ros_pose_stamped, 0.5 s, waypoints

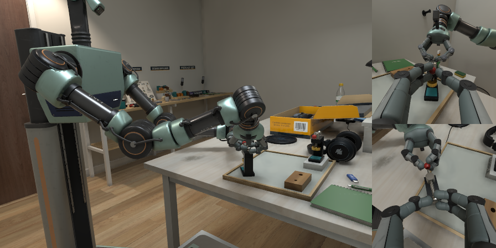R 636 -46 853, 3 67 -75, 100 -4 0, 3, tips 0 -11 129, 12 8 130, -12 10 131. L 622 38 855, 15 -99 5, -99 -15 0, 4, tips 0 11 145, 12 -9 147, -12 -10 146. Base. Camera 587 -872 1108, -18 96 -19, 98 18 -6
right_pose: {position: {x: 0.6358, y: -0.0459, z: 0.8528}, orientation: {x: -0.675, y: -0.646, z: -0.258, w: 0.246}}
right_gripper: {position: 0.0028}
right_thumb: {thumb_x: 0.0000, thumb_y: -0.0111, thumb_z: 0.1292}
right_index: {index_x: 0.0115, index_y: 0.0077, index_z: 0.1298}
right_middle: {middle_x: -0.0115, middle_y: 0.0099, middle_z: 0.1307}
left_pose: {position: {x: 0.6225, y: 0.0378, z: 0.8548}, orientation: {x: 0.521, y: -0.450, z: 0.550, w: 0.473}}
left_gripper: {position: 0.0041}
left_thumb: {thumb_x: 0.0000, thumb_y: 0.0114, thumb_z: 0.1454}
left_index: {index_x: 0.0115, index_y: -0.0094, index_z: 0.1470}
left_middle: {middle_x: -0.0115, middle_y: -0.0102, middle_z: 0.1464}
base: {forward: 0.0000, left: 0.0000, turn_left: 0.000}

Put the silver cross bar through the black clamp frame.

right_pose: {position: {x: 0.6356, y: -0.0458, z: 0.8526}, orientation: {x: -0.675, y: -0.646, z: -0.258, w: 0.246}}
right_gripper: {position: 0.0000}
right_thumb: {thumb_x: 0.0000, thumb_y: -0.0089, thumb_z: 0.1280}
right_index: {index_x: 0.0115, index_y: 0.0063, index_z: 0.1290}
right_middle: {middle_x: -0.0115, middle_y: 0.0040, middle_z: 0.1267}
left_pose: {position: {x: 0.6226, y: 0.0340, z: 0.8550}, orientation: {x: 0.521, y: -0.450, z: 0.550, w: 0.473}}
left_gripper: {position: 0.0006}
left_thumb: {thumb_x: 0.0000, thumb_y: 0.0092, thumb_z: 0.1447}
left_index: {index_x: 0.0115, index_y: -0.0070, index_z: 0.1463}
left_middle: {middle_x: -0.0115, middle_y: -0.0086, middle_z: 0.1459}
